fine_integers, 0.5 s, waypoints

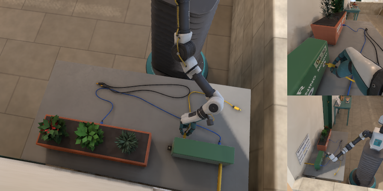R 325 -683 859, 18 -54 -82, -95 -31 -1, 3, tips 17 34 124, 16 58 125, 7 45 62, -10 43 56, -22 42 51. Base. Camera 302 -985 2075, -21 29 -93, 86 50 -4
32545,-68299,85909,21851,-15903,6943,312,1655,3354,12408,1578,5791,12547,662,4542,6231,-1042,4265,5613,-2186,4196,5126,0,0,0

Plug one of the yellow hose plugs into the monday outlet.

32653,-68317,85734,21854,-15899,6939,0,1745,4096,12201,1663,5025,12309,659,4543,6220,-1063,4295,5587,-2113,4112,5101,-15,9,-1
